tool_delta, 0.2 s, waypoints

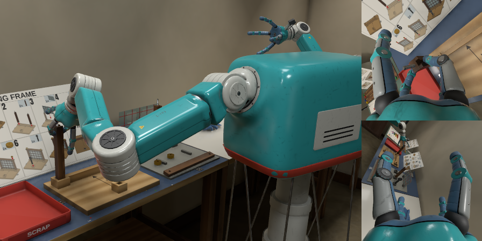R 337 148 1690, -89 7 -46, -46 -7 88, 126, tips 0 -73 123, 72 0 123, 0 72 123, -72 0 123. L -356 409 1156, -50 75 43, 67 2 75, 14, tips 0 12 122, 76 0 122, 0 -16 122, -75 0 122. Base. Camera 599, 1 30 95, 100 -4 0

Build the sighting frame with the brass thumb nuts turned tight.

R500500500 L497501503500500500486t500472477i500500500m500541458r500500500
